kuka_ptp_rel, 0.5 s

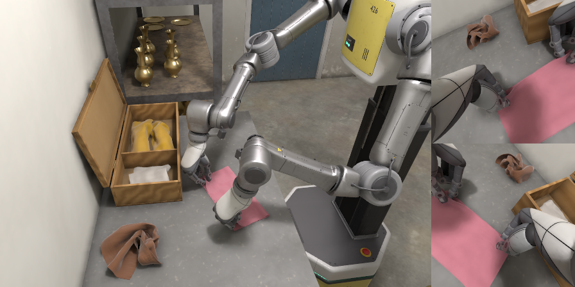R joints 71 -6 -77 41 72 -58 32, 654 189 19, -40 -6 -91, 78 51 -37, 0, tips 17 44 134, 18 60 135, 7 48 71, -11 45 63. L joints 17 26 -7 98 26 -94 36, 587 356 19, -32 -24 -92, -88 -28 38, 0, tips 17 -43 134, 18 -59 135, 7 -47 70, -11 -45 64. Torso joints 788. Base. Camera 710 925 742, -9 -78 -61, -99 12 0

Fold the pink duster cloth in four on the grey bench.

R: PTP_REL {A1 0.14, A2 -0.53, A3 0.13, A4 -1.17, A5 0.38, A6 0.08, A7 -0.74}
R: GRIP(24.6)
R: SET_thumb({thumb_x -0.8, thumb_y -10.9, thumb_z 0.5})
R: SET_index({index_x -2.1, index_y 18.3, index_z 0.2})
R: SET_middle({middle_x 0.1, middle_y -1.0, middle_z 6.2})
R: SET_ring({ring_x 0.1, ring_y -0.5, ring_z 6.0})
L: PTP_REL {A1 0.14, A2 0.02, A3 -0.01, A4 -0.37, A5 0.08, A6 0.14, A7 -0.09}
L: GRIP(23.0)
L: SET_thumb({thumb_x -0.7, thumb_y 11.8, thumb_z 0.7})
L: SET_index({index_x -0.2, index_y -15.6, index_z 0.4})
L: SET_middle({middle_x -0.8, middle_y -0.3, middle_z 5.4})
L: SET_ring({ring_x 0.1, ring_y 1.8, ring_z 4.0})
